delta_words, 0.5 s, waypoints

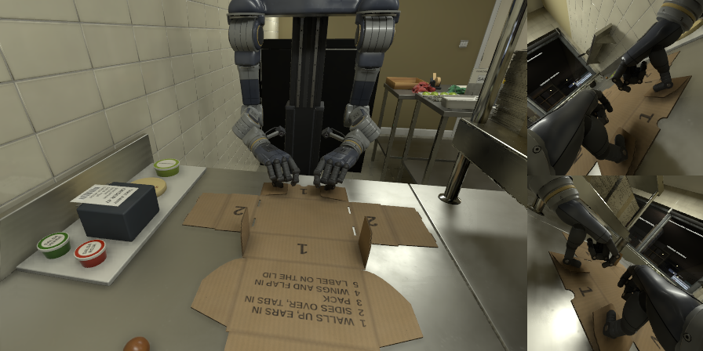R 65 377 644, 27 87 -42, 46 -50 -74, 31, tips 16 15 107, 16 78 107, 6 44 74, -10 40 66, -22 39 60. L 155 377 631, -33 87 -37, 57 50 65, 31, tips 17 -15 107, 16 -77 108, 6 -44 74, -10 -40 66, -22 -39 59. Base. Camera 404, 0 46 89, 100 0 0

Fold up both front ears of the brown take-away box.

R right 1 down 3 tipaway 0 close 1t499501499i500500500m500500500l500500500 L left 1 down 3 tipaway 0 close 1t499500499i500500500m500500500l500500500 B500500500
